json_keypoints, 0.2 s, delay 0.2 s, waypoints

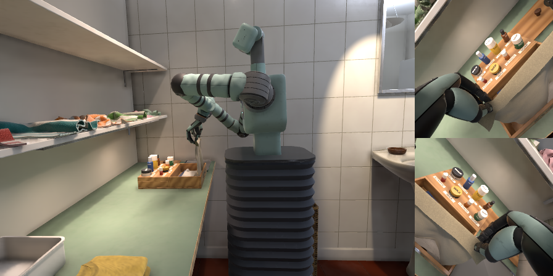R 333 -340 242, -15 0 -99, 99 1 -15, 0, tips 13 37 102, 16 48 105, 4 47 104. L 325 -151 238, -15 0 -99, -99 -1 15, 0, tips 13 -39 102, 17 -47 105, 3 -45 104. Base. Camera 118 1171 438, 11 -99 -14, -99 -10 -4
{"right": {"points": [350.7, -340.3, 360.4, 323.0, -340.4, 243.2, 342.8, -340.1, 240.2], "thumb": [13.4, 36.7, 102.3], "index": [16.1, 47.7, 104.6], "middle": [4.1, 47.1, 104.3]}, "left": {"points": [343.1, -151.1, 356.1, 314.8, -151.3, 239.1, 334.6, -151.1, 236.0], "thumb": [12.8, -38.9, 102.3], "index": [17.1, -47.5, 104.7], "middle": [2.6, -45.1, 103.6]}, "base": [0.0, 0.0, 0.000]}

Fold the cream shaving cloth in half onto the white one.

{"right": {"points": [378.8, -340.2, 333.6, 355.6, -340.0, 215.5, 375.5, -339.9, 213.2], "thumb": [16.6, 62.4, 87.4], "index": [16.8, 28.4, 95.3], "middle": [4.3, 40.2, 100.6]}, "left": {"points": [370.9, -150.2, 330.0, 348.9, -149.9, 211.6, 368.8, -150.0, 209.6], "thumb": [16.6, -63.5, 87.9], "index": [16.5, -29.1, 95.1], "middle": [3.7, -37.1, 99.6]}, "base": [0.0, 0.3, 0.000]}
